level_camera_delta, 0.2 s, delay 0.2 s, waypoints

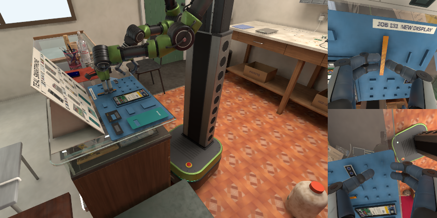R -224 468 1003, 0 100 0, 92 0 40, 31, tips 0 -25 130, 12 24 130, -12 23 131. L -313 481 831, -5 99 9, -49 -10 86, 9, tips 0 14 129, 12 -12 131, -12 -13 130. Base. Camera 501, -2 59 81, 100 3 0

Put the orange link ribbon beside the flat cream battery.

R501500500500500500501t500500500i500500501m500500500 L498507501500500501501t500501500i500499500m500499500 B500500500
